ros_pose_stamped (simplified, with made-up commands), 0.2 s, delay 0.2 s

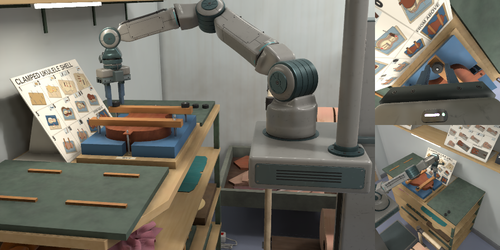R 665 -137 1010, 0 0 -100, -64 -77 0, 37. Base. Camera 104 1244 1346, 20 -94 -28, -98 -20 -4
pose: {position: {x: 0.6648, y: -0.1368, z: 1.0104}, orientation: {x: -0.940, y: 0.342, z: -0.001, w: 0.000}}
gripper: {position: 0.0370}
base: {forward: 0.0000, left: 0.0000, turn_left: 0.000}

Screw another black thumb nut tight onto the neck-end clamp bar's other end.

pose: {position: {x: 0.6645, y: -0.1366, z: 1.0101}, orientation: {x: -0.993, y: 0.116, z: -0.001, w: 0.000}}
